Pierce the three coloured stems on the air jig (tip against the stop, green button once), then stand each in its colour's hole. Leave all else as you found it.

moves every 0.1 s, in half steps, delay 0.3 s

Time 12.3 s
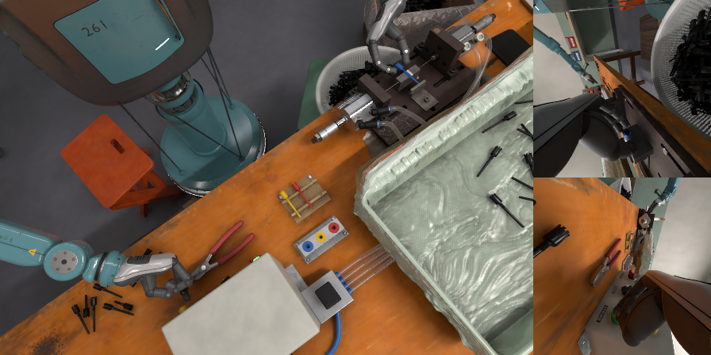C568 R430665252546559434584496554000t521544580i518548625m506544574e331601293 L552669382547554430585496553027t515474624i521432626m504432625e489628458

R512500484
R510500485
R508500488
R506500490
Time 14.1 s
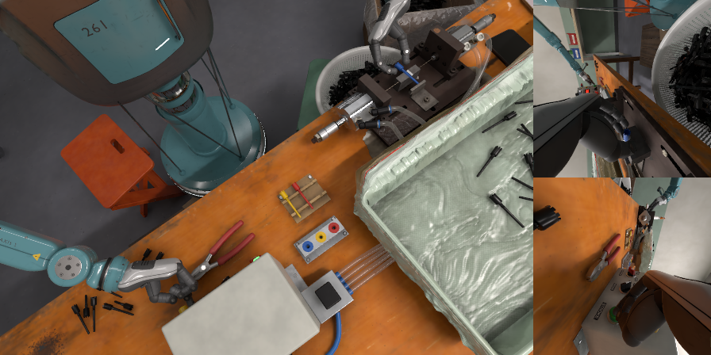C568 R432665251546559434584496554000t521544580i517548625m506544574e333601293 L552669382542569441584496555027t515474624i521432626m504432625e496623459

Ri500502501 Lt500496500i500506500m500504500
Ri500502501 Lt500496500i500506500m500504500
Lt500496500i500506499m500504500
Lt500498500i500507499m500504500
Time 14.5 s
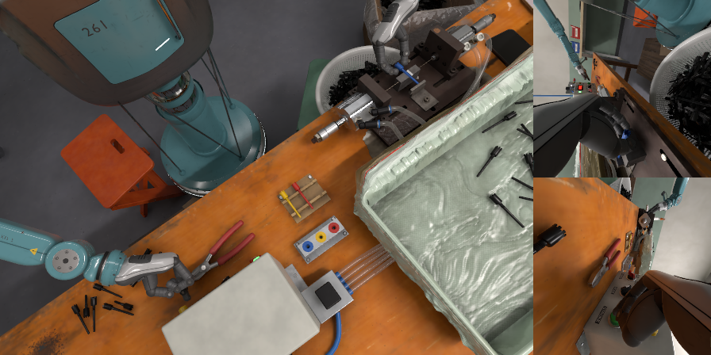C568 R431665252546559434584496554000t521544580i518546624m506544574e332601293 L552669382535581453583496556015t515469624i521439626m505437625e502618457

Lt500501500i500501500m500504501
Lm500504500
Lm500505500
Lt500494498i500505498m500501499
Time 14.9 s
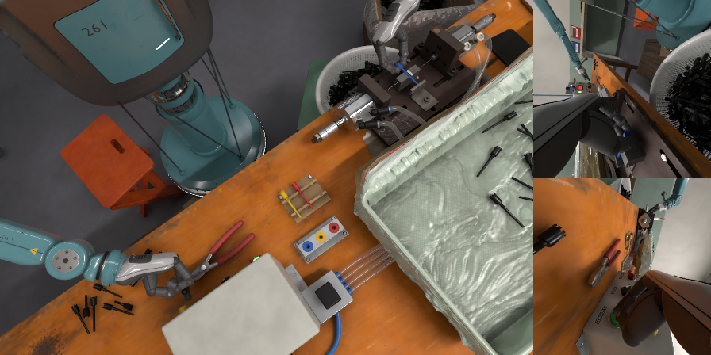C568 R431665252546559434584496554000t521544580i518548625m506544574e332601293 L552669382535581453583496556009t515467625i521444626m505442625e502618458

Lt501488497i499508498m500502499
Lt501483495i499511496m500503497
Lm500504497
Li499511496m500505498
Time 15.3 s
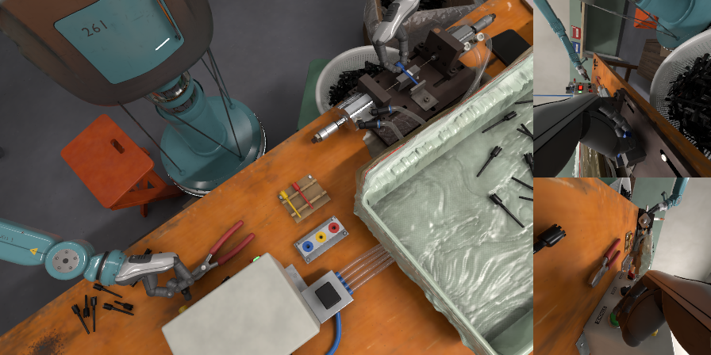C568 R431665252546559434584496554000t521544580i518548625m506544574e332601293 L552669382535581453583496556008t515468624i521445625m504444626e501618458

hold
hold
L499498502
L498494503
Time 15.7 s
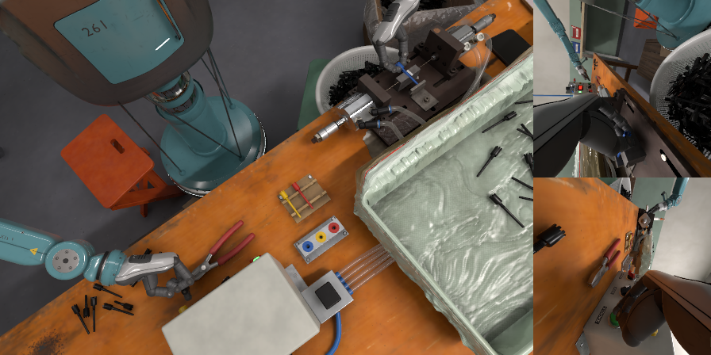C568 R431665252546559434584496554000t521544580i518548625m506544574e332601293 L552669382535581453583496556006t515466624i521446626m504444625e501618458

L497482505
L496466502
L491446492500494507500
L484430480500488514500
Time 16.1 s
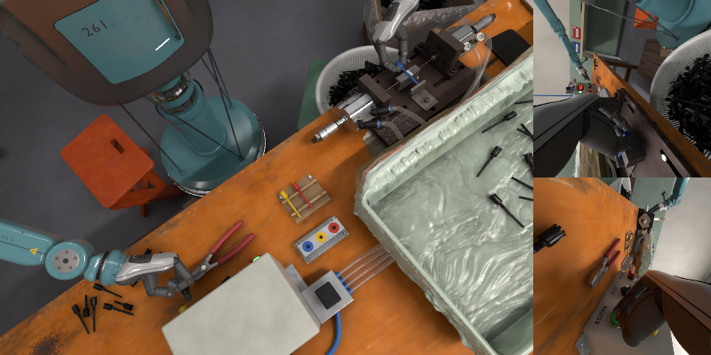C568 R431665252546559434584496554000t521544580i518548625m506544574e332601293 L551668383535581453583496556006t515466624i521446626m504444625e501618459

L474416460499480523500
L459414441498472532500
L445434422499464542500e518488490
L434458410499460549500e517496480
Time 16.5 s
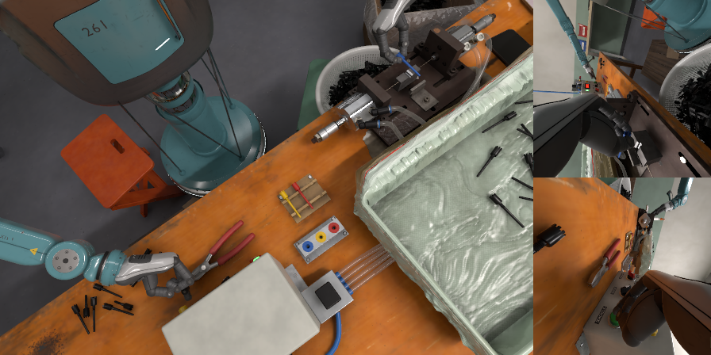C568 R431665252546559434584496554000t521544580i518548625m506544574e332601293 L549655380532583455580502561006t515466624i521446626m504444625e503614461

L430472406499458554500
L431478404499456554500
L432484402502456553500
L433488400502456553500
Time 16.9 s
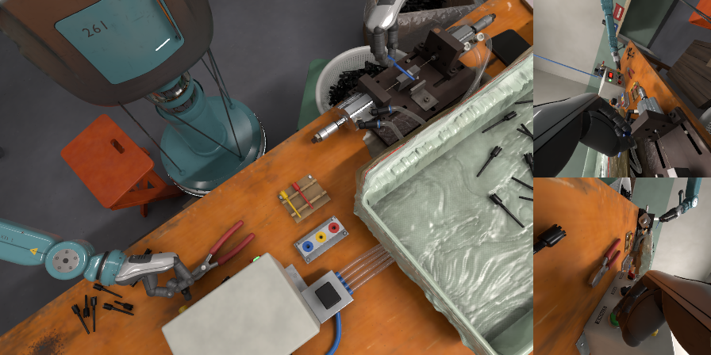C568 R431665252546559434584496554000t521544580i518548625m506544574e332601293 L536643363516591462557523579006t515466624i521446626m504444625e507613457

L434492399502454553500
L437498398502454553500e490550427
L441504396502454553500e474562415
L442510394502452553500e459568408
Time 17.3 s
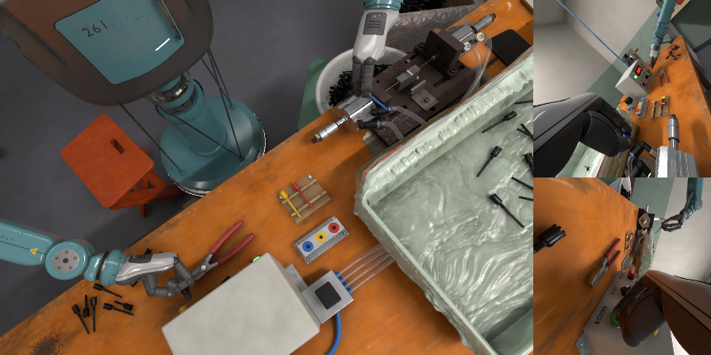C568 R431665252546559434584496554000t521544580i518548625m506544574e332601293 L521640343492593465516536592006t515466624i521446626m504444625e509617446

L442514394501452550500e442568404
L442520394499452549500
L443522395499450549500
L445526396500450548500
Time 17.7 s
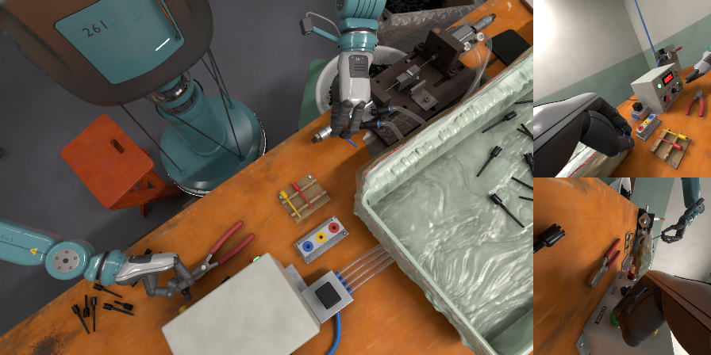C568 R431665252546559434584496554000t521544580i518548625m506544574e332601293 L507640321469586460471532590006t515466624i521446626m504444625e501630427

L451526395498454544500
L457530399497460538500e427514413
L477532410497472527500e474492433
L498534425498482515500e506478449
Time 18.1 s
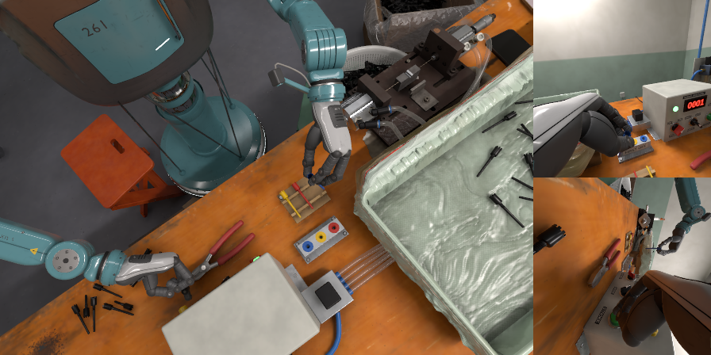C568 R431665252546559434584496554000t521544580i518548625m506544574e332601293 L495644299457572446434515573006t515466624i521446626m504444625e483640407

L511530445e519476462
R500500500 L514522464499496502500e523478475
L510514480
hold
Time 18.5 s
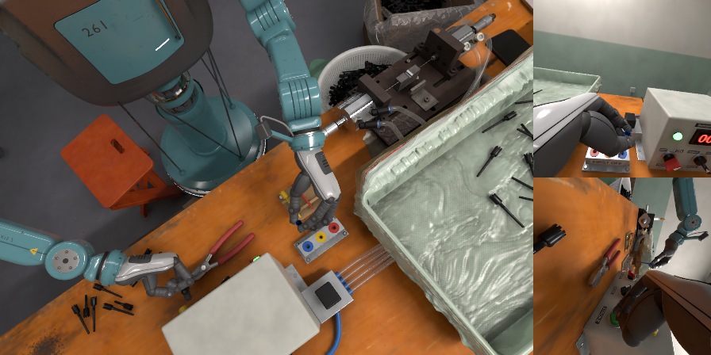C568 R431665252546559434584496554000t521544580i518548625m506544574e332601293 L492650281455563437420503560006t515466624i521446626m504444625e481637395

L500502500501500498500
hold
L500502500502500501500
L504510498502500511500e514492497
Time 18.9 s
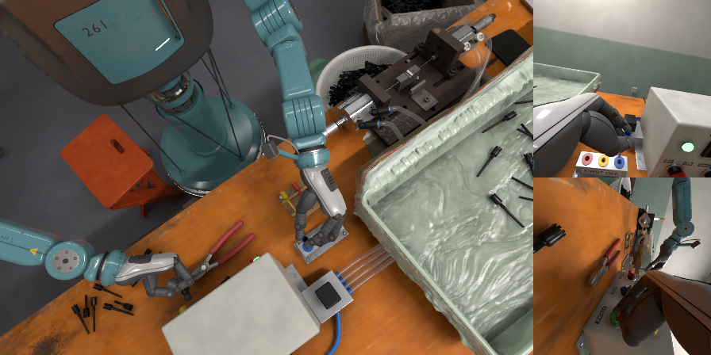C568 R431665252546559434584496554000t521544580i518548625m506544574e332601293 L493652277456563436419503559006t515466624i521446626m504444625e483635393

L508518495504500517500e519488496
L507518497501500513500e515490498
L503514499501500506500e509494501
L500512500e504498500
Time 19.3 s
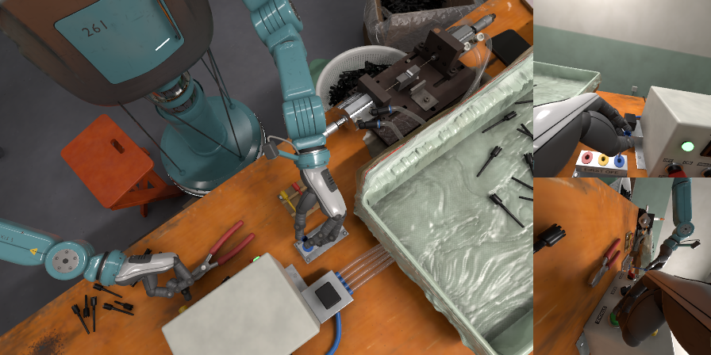C568 R431665252546559434584496554000t521544580i518548625m506544574e332601293 L494653277453562437419499559006t515466624i521446626m504444625e485634393

L500512500
L500508500
hold
hold
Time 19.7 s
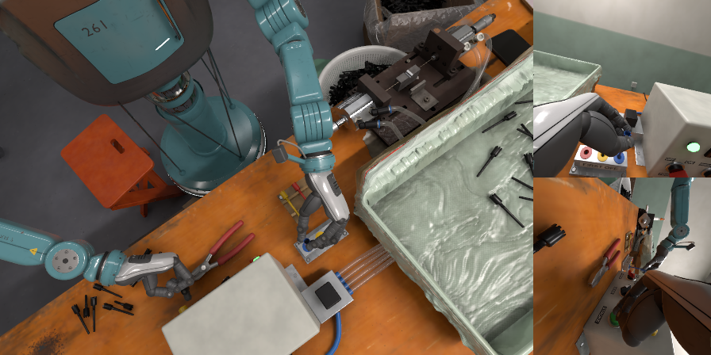C568 R431665252546559434584496554000t521544580i518548625m506544574e332601293 L494656276450560438419495559006t515466624i521446626m504444625e486633393

hold
L500508500
L500516500
L500520500
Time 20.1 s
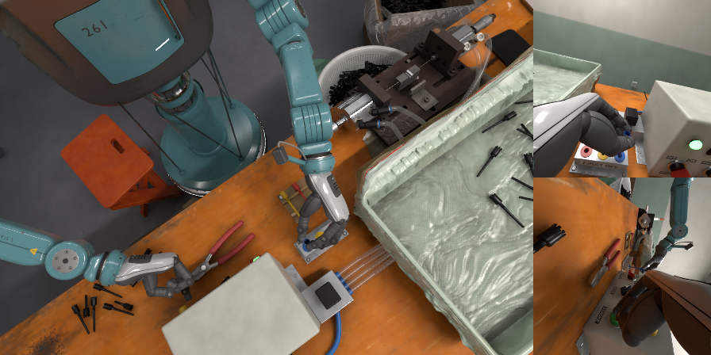C568 R431665252546559434584496554000t521544580i518548625m506544574e332601293 L494657276450561438419495559006t515466624i521446626m504444625e486633393

L500520500
L500516500
L500512500t502489497i499509497m500503499
Lt501496499i500503499m500501499
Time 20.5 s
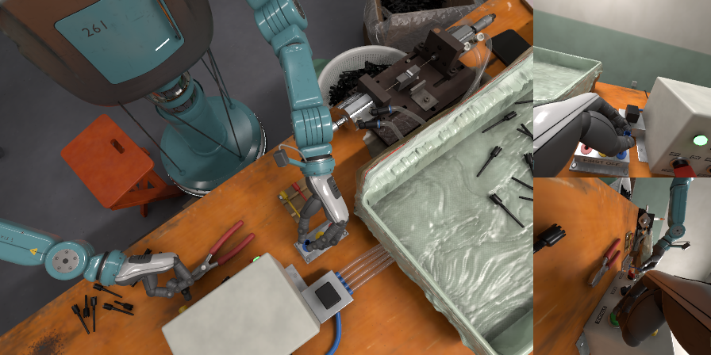C568 R431665252546559434584496554000t521544580i518548625m506544574e332601293 L494661276450560438419495559006t515466624i521446626m504444625e486634393

Lt500501500i500499500m500499500
L500502500i500499500
Lt500502500i500498500m500498500
Lt500502500i500498500m500497500
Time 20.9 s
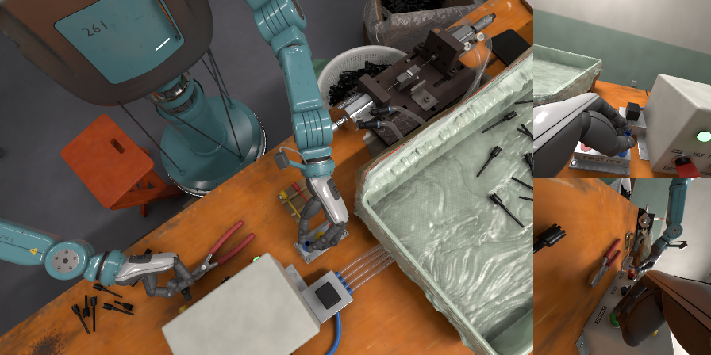C568 R431665252546559434584496554000t521544580i518548625m506544574e332601293 L494662276450560438419495559008t515467625i521445626m504443625e485634393

Lt500505500i500493500m500494500
Li500491499m500493500
Lt500501500i500493499m500495500
hold
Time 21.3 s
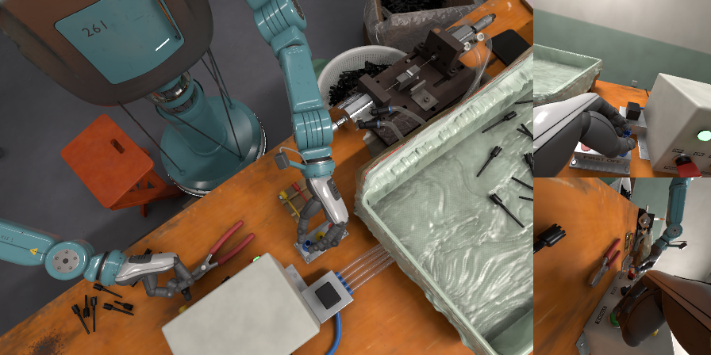C568 R431665252546559434584496554000t521544580i518548625m506544574e332601293 L494662277450561438419495559014t515470625i521442626m504440625e485634393

Li500499500
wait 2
L498478503
L496456507500506496500
L492456516503524481500
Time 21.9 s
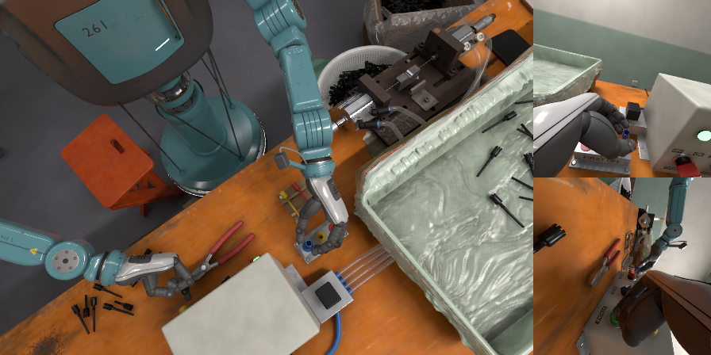C568 R431665252546559434584496554000t521544580i518548625m506544574e332601293 L494662276450561438419495559021t515471625i521435625m504435625e485634393

L487468525508546465500
L485478531514566464500
L484484533517578470500t500497500i500502500m500503500
L483488534509582475500t500496499m500501500
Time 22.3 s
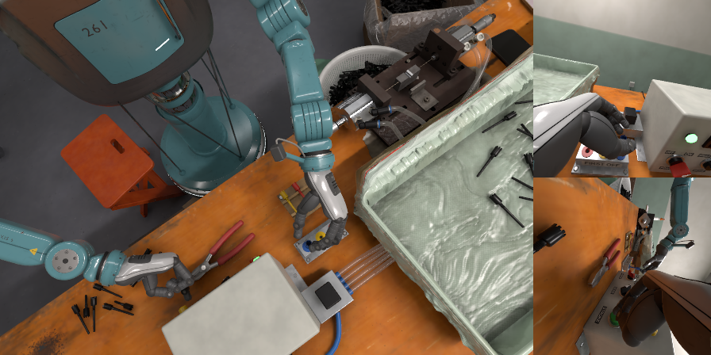C568 R431665252546559434584496554000t521544580i518548625m506544574e332601293 L493655279450566445427501568021t515471625i521435625m504435625e492630395

L480490535497582479500t501491498i500505499m500503499
L477498540481576478500t500498500i500501500m500501500
L475504543461570475500t500502500
L474512548445562467500i500499501
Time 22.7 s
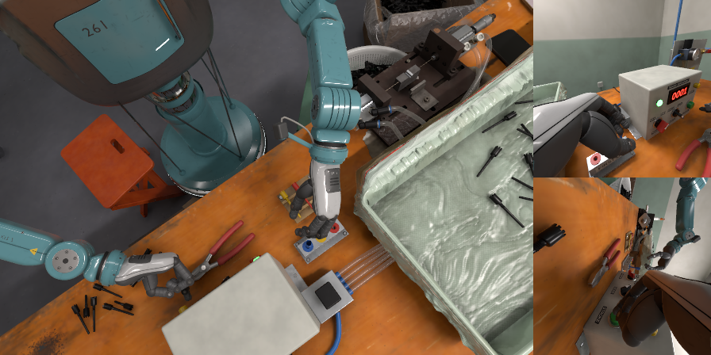C568 R431665252546559434584496554000t521544580i518548625m506544574e332601293 L489653287446581480474507596017t515468624i521436625m504437625e503619392

L474518548436554459500
L475526550432544447500
L475530550435538435500
L475534550445530422500
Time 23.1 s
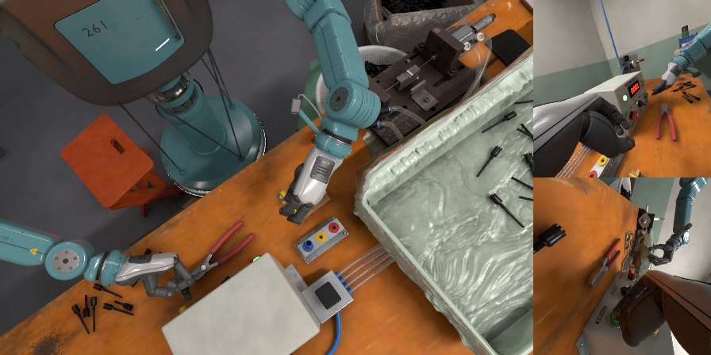C568 R431665252546559434584496554000t521544580i518548625m506544574e332601293 L484654297455587478526536590016t515468624i521437626m504438625e502624400

L475536546458522417500
L478538538476514418500
L482536529488506429500
L489536514496498450500
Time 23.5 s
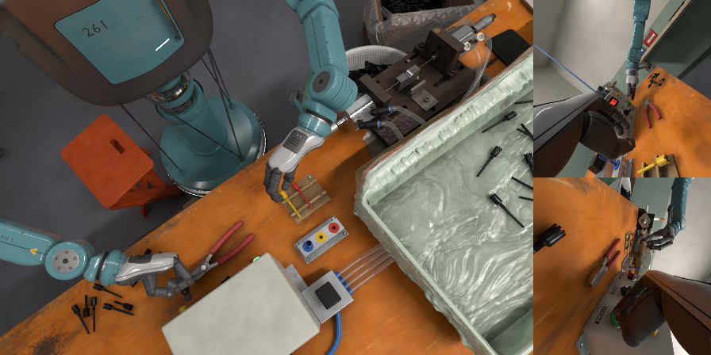C568 R431665252546559434584496554000t521544580i518548625m506544574e332601293 L480660306490585448568544559016t515469624i521437626m504438625e500631416

L496536502502494471500
L502522497501494487500
L501508498
hold
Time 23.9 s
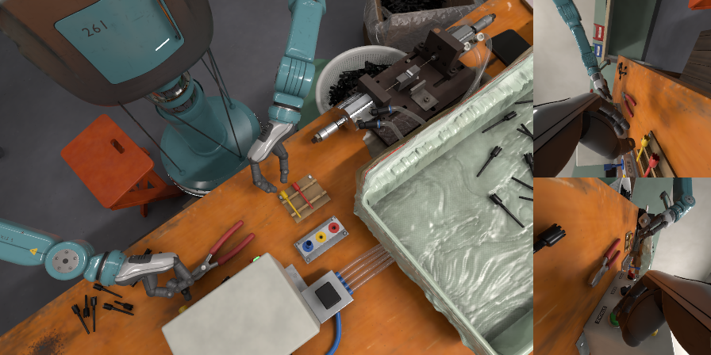C568 R431665252546559434584496554000t521544580i518548625m506544574e332601293 L478668311526577441583514554016t515469624i521437626m504438625e498633420

hold
L503516492
L505532484
L504534486
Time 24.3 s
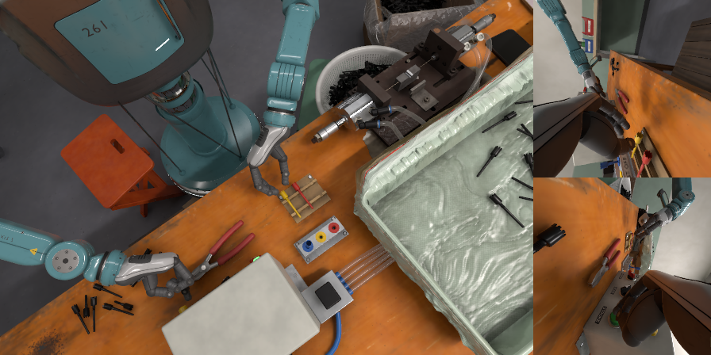C568 R431665252546559434584496554000t521544580i518548625m506544574e332601293 L478670311529576442582511556016t515469624i521437626m504438625e497634420

L505528492t500498501i500504500m500503500
L504516498500502500500t500496501i500506500m500505500
Lt500496500i500507499m500505500
L502502501t500494500i500507500m500505500
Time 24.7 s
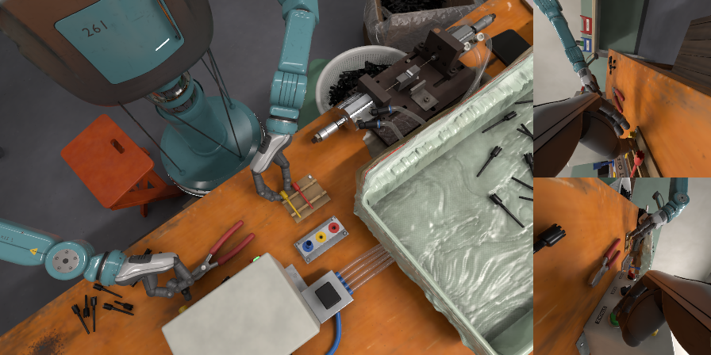C568 R431665252546559434584496554000t521544580i518548625m506544574e332601293 L479675308529576442582511556016t515469624i521437626m504438625e496634418

Lt500499500i500502500m500505500
Lt501496498i500504498m500501499
Lt501490497i499506497m500502498
Lt502485495i499510496m500503498
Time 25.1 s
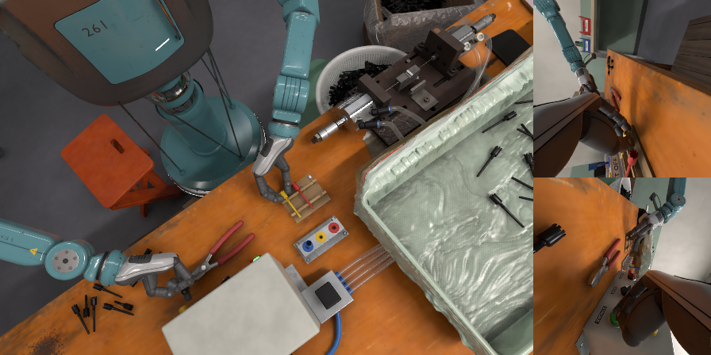C568 R431665252546559434584496554000t521544580i518548625m506544574e332601293 L479677308529576442583511555008t515466625i521443627m504443626e496634418

Lt501485496i499512496m500505498
L503496499
L503478502t501487495i499512495
L509454508501498498500e506496509
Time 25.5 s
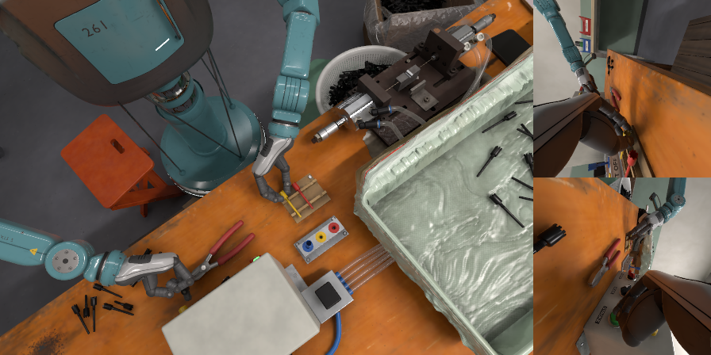C568 R431665252546559434584496554000t521544580i518548625m506544574e332601293 L479677308529576442583511555006t515464624i521442626m504443625e496634418

L525440532507494500500t501489496i499510496m501504498
L545440557514488504500t501491497i499507498m501503499
L562442570521480511500t501490497
L568442576524476518500t502488496i499508497m500503498
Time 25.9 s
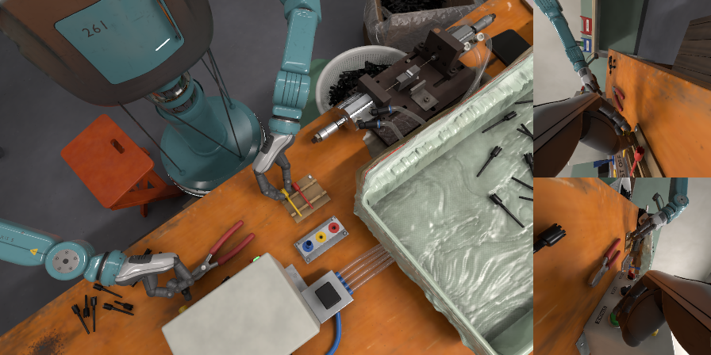C568 R431665252546559434584496554000t521544580i518548625m506544574e332601293 L481670310530576443582510556005t515464624i521444625m504444625e498633420

L571440578524478522500t502487496i500510496m500504498
L573440582521482527500t502486496
L578446585512494526500e538428574
L580452586500506522500e527426581
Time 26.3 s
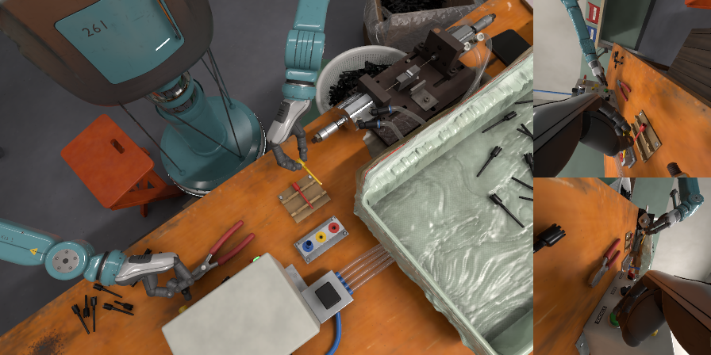C568 R431665252546559434584496554000t521544580i518548625m506544574e332601293 L494658325529587459573508568006t515464624i521444626m504444625e508623431

L585462587490518512500e514430582
L589474587485524502500e501446574
L589488587481526488500
L588500589482526479500
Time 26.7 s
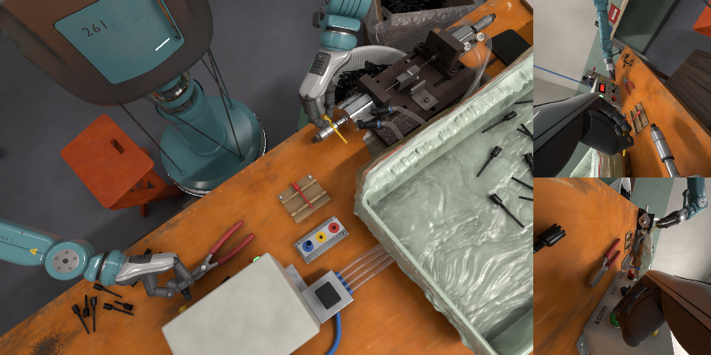C568 R431665252546559434584496554000t521544580i518548625m506544574e332601293 L510647344515592465570515570005t515464624i522444625m504443625e514607448

L588508589488522471500
L587516586491514466500
L582532583494506468500
L577550577497500472500
